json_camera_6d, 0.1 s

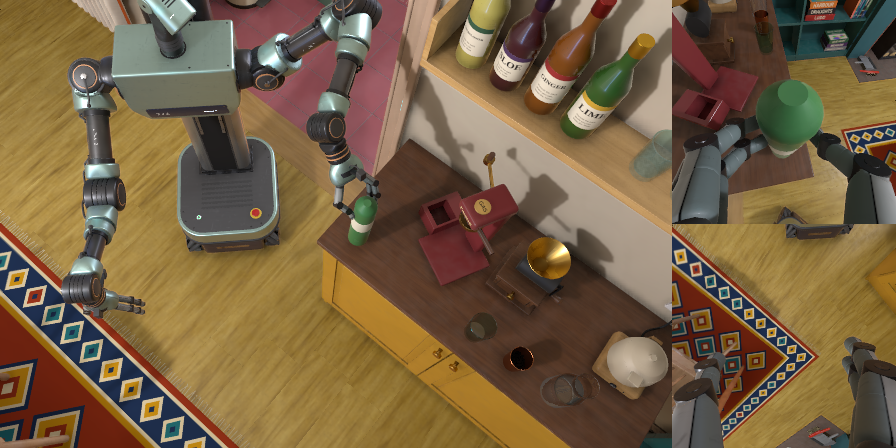R -623 241 1540, -4 36 93, 100 -7 7, 126, tips 0 -75 146, 12 74 147, -12 74 147. L 67 -46 1400, 38 76 52, -78 57 -25, 45, tips 0 35 145, 12 -30 147, -12 -25 146. Camera 2383, 3 -36 -93
{"right": {"position": [-0.623, 0.241, 1.540], "rotation": [-0.092, -0.929, 0.358, 0.995, -0.073, 0.066], "gripper": 0.126, "thumb": [0.000, -0.075, 0.146], "index": [0.012, 0.074, 0.147], "middle": [-0.012, 0.074, 0.147]}, "left": {"position": [0.067, -0.046, 1.400], "rotation": [0.487, 0.309, -0.817, -0.784, 0.566, -0.254], "gripper": 0.045, "thumb": [0.000, 0.035, 0.145], "index": [0.012, -0.030, 0.147], "middle": [-0.012, -0.025, 0.146]}}

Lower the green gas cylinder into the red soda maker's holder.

{"right": {"position": [-0.623, 0.241, 1.541], "rotation": [-0.091, -0.930, 0.357, 0.995, -0.072, 0.066], "gripper": 0.126, "thumb": [0.000, -0.075, 0.146], "index": [0.012, 0.074, 0.147], "middle": [-0.012, 0.074, 0.147]}, "left": {"position": [0.106, -0.065, 1.382], "rotation": [0.546, 0.252, -0.799, -0.708, 0.649, -0.280], "gripper": 0.030, "thumb": [0.000, 0.001, 0.133], "index": [0.012, 0.000, 0.136], "middle": [-0.012, -0.002, 0.137]}}
